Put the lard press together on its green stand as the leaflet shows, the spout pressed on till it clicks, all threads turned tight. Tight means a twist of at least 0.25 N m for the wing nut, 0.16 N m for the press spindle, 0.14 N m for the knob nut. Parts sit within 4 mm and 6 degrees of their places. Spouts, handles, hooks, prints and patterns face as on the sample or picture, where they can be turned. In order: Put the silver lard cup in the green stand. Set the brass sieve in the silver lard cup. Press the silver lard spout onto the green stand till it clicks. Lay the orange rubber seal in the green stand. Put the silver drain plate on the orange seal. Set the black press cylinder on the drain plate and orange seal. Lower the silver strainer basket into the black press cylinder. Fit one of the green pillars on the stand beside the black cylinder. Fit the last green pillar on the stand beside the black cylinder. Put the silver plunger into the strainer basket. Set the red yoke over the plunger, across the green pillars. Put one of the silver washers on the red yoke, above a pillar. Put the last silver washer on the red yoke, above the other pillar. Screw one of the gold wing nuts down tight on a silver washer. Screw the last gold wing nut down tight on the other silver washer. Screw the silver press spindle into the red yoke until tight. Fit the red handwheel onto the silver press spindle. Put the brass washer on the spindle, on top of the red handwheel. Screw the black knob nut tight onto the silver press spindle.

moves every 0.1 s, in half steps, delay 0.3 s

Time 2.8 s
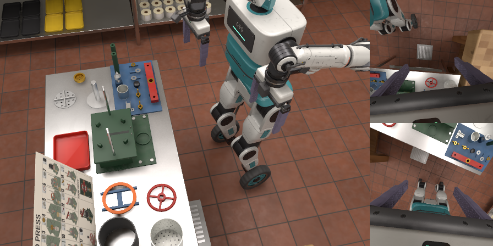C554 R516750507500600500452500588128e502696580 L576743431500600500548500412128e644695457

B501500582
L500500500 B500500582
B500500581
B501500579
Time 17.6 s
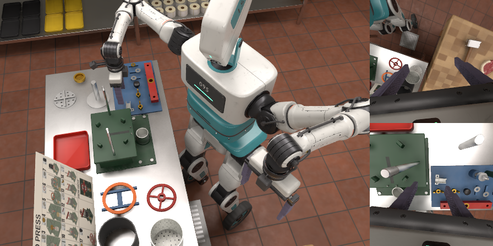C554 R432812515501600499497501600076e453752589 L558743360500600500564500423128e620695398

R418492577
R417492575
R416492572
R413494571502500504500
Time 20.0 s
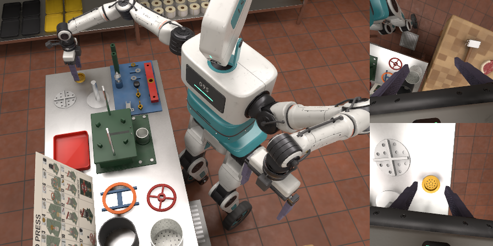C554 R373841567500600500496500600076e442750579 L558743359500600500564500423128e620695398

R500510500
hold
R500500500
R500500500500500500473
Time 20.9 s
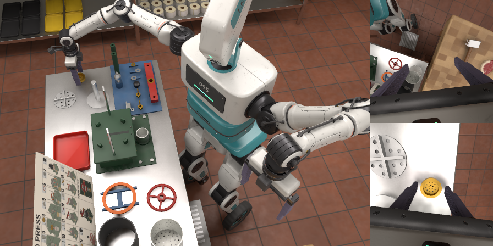C554 R373848567500600500496500600057e441751577 L558743360500600500564500423128e620695398

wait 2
R500480500
R499456498
R505428496
R509408492
R518400481500498500500
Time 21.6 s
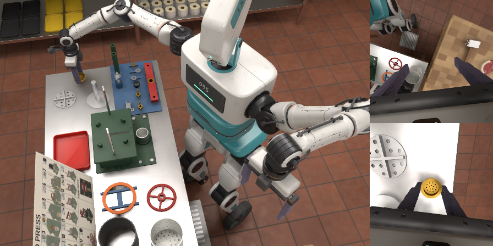C554 R373845567500600501496499600057e442750578 L558743360500600500564500423128e620695398

R528402470
R543414457500496500500
R555430446499494498500
R563450435499494498500
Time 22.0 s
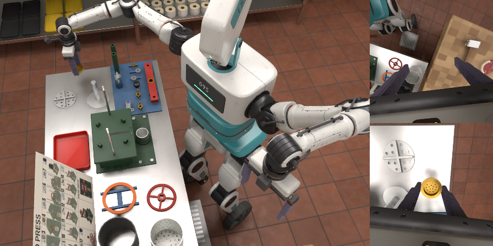C554 R376826564499600501495499600057e449749585 L558743360500600500564500423128e620695398

R570466426499494498500
R575482422499494498500
R577492421498494496500
R578498418498492496500
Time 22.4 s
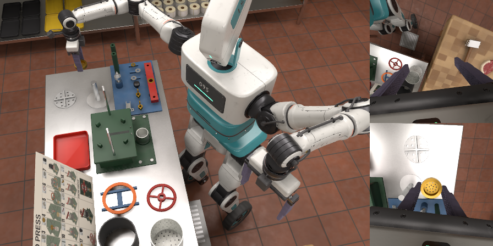C554 R388812552499600501491499600057e454751589 L558743360500600500564500423128e620695398

R578498418498492496500
R578498418499494498500
R579500420499494498500
R577500421498492496500
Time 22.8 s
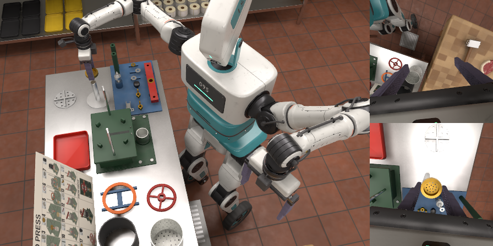C554 R404809535499600501486499599057e454751589 L558743360500600500564500423128e620695398

R576498419498492496500
R578498418499494498500
R577498421499494498500e455478452 Le500500500
R577498421499492498500e451470443
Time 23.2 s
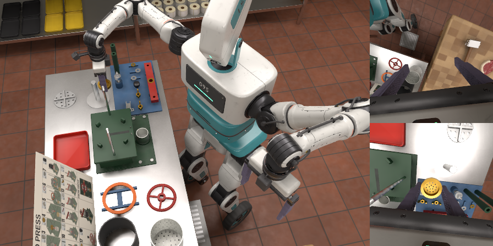C554 R420809518499600501481499598057e448748585 L558743360500600500564500423128e620695398

R575496422499492498500e449466433
R577502423498494496500e450466421
R575506422499494498500
R570524426499494498500
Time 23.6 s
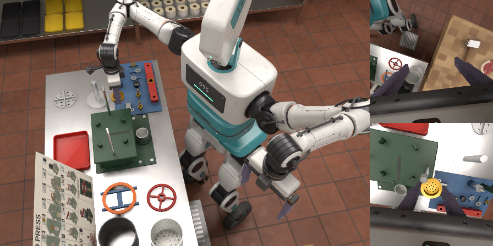C554 R436808500499600501476498597057e437742572 L558743360500600500564500423128e620695398

R564546433499494498500
R548570451
R529584468497498499500
R513576485e491528469
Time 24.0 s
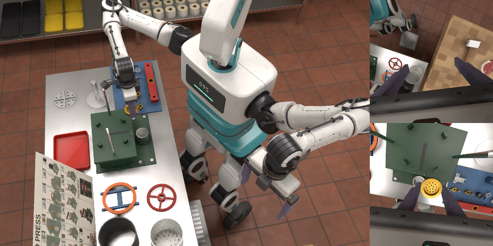C554 R450811486499600502472498596057e429738556 L558743360500600500564500423128e620695398

R505554496e495516485
R499528498e498512496
Re500506500
R500500500
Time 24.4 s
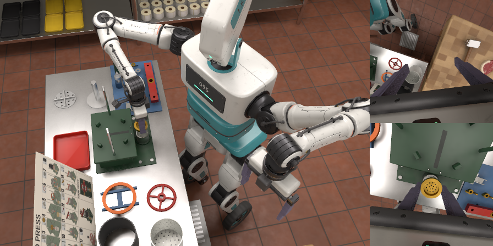C554 R458828478500600501470499596057e425743542 L558743360500600500564500423128e620695398

hold
R501500502
R500510500499498498500
R502518499
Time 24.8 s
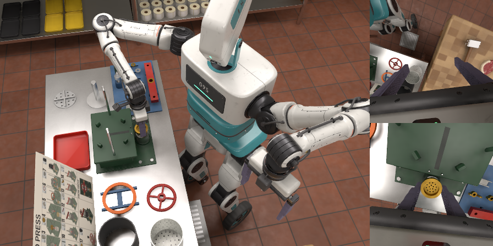C554 R458830478500600501470499596057e424744542 L558743360500600500564500423128e620695398

R502520499
R500518500
R500518500
R500518500
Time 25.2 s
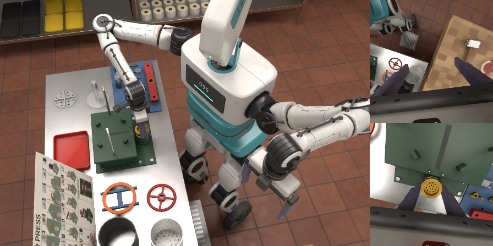C554 R458833478501600500470500595057e424745541 L558743360500600500564500423128e620695398

R500512500
hold
hold
R500502500500500500513
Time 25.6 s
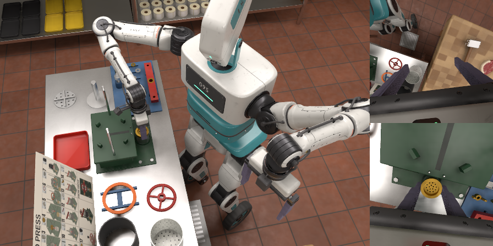C554 R458837478501600501470500595057e424747541 L558743360500600500564500423128e620695398

hold
hold
hold
hold
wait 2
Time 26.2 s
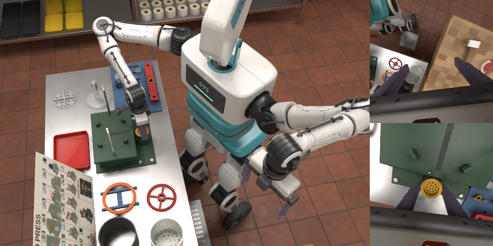C554 R458837478501600501470500595070e424747541 L558743360500600500564500423128e620695398

hold
R500480500
R499460503
R497452508500494500500
R493456514500486500468
R488472523500476500500
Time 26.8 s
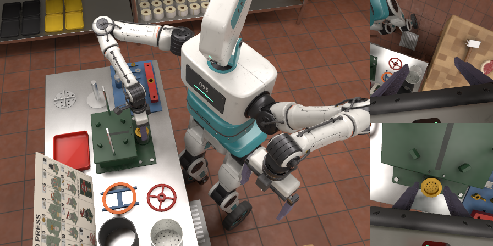C554 R458833478501600500470500595070e424745542 L558743359500600500564500423128e620695398

R483488531500468500500e513490545
R484496538502464499500
R481496537500464500500
R481496537500464500500
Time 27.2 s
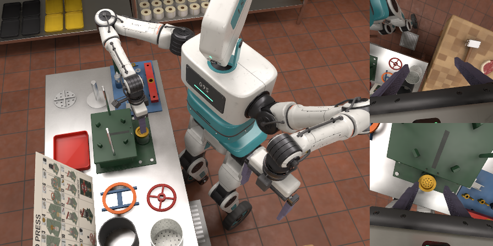C554 R456826483501600500454500589070e427742550 L558743360500600500564500423128e620695398

R482494538500462500500
R482494538501462502500
R481496537501462502500
R481496537502462499500
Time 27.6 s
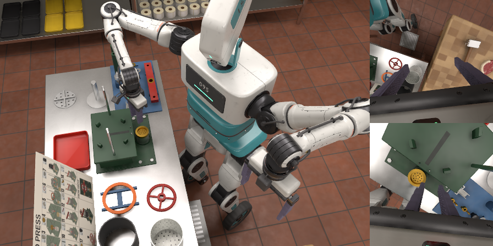C554 R452825491501600500431500572038e431744562 L558743360500600500564500423128e620695398

R482496538502462499500
R482496538500464500500
R480494539501464502500
R481494537501462502500
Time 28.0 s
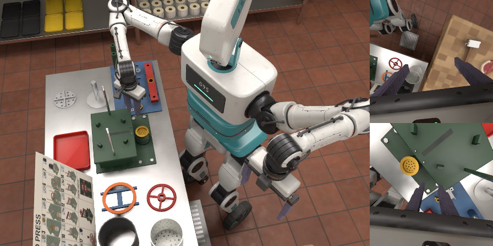C554 R448824499501600501413500550038e438746573 L558743360500600500564500423128e620695398

R481496537500462500500
R481496537500462500500
R482496538500462500500
R482502538500464500500
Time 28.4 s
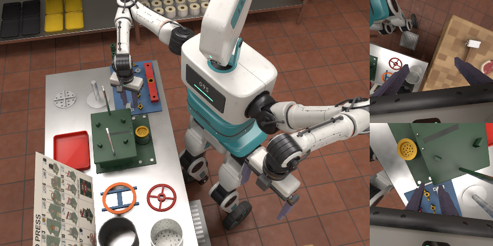C554 R443823508500600500403500524038e446749582 L558743359500600500564500423128e620695398

R482514534500466500500
R487538525501472502500
R491560519501480502500
R496560511
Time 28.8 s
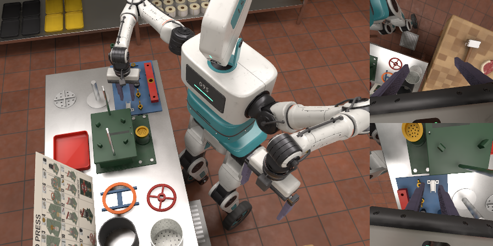C554 R440824516500600500400500497038e454751589 L558743360500600500564500423128e620695398

R497546503500498500500
R500526500
hold
hold
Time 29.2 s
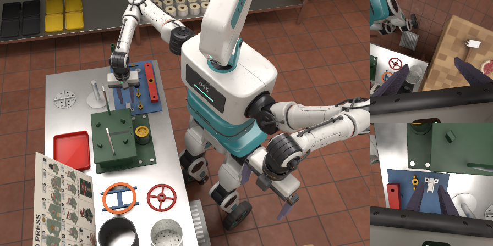C554 R438836518500600500401500487038e454751590 L558743360500600500564500423128e620695398

hold
R500510500
R500522500
R500534500
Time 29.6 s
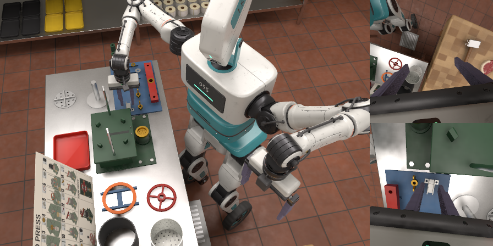C554 R438837518500600500401500487038e454751589 L558743360500600500564500423128e620695398

R499538498
R500532500
R500522500
R500512500
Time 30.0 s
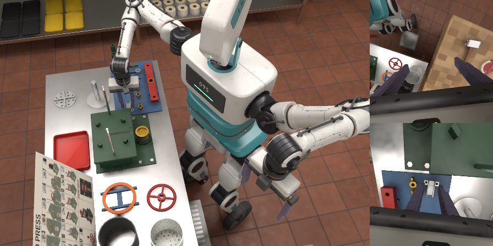C554 R438844518500600500401500487038e452751588 L558743360500600500564500423128e620695398

hold
R500500500
R500500500500498500475
hold
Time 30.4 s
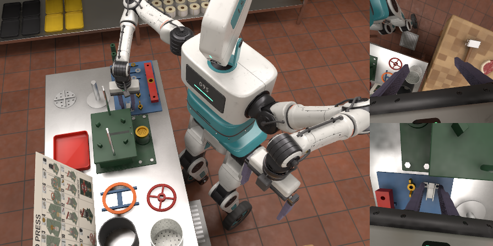C554 R438847518500600500401500487038e451751587 L558743360500600500564500423128e620695398

hold
hold
hold
hold
hold
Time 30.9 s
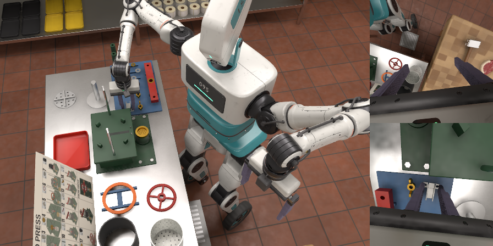C554 R438847518500600500401500487022e451751587 L558743360500600500564500423128e620695398

hold
R500480500
R501458497500502500500
R502432495500506500500
R502414490500512500500
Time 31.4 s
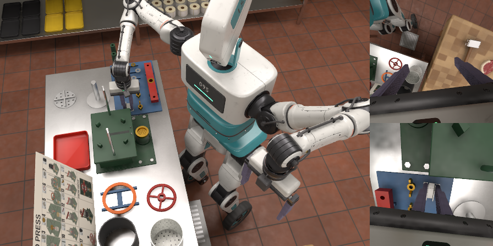C554 R438846518500600500401500487021e451751587 L558743360500600500564500423128e620695398

R506420480500520500500
R507438471500530500500
R506458465500534500500
R508474464502536499500
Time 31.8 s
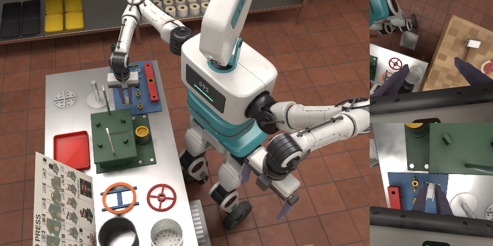C554 R439829516499600500400499496021e454751589 L558743360500600500564500423128e620695398

R508482464500536500500
R507484462500536500500
R507484462499538498500
R508482464499538498500
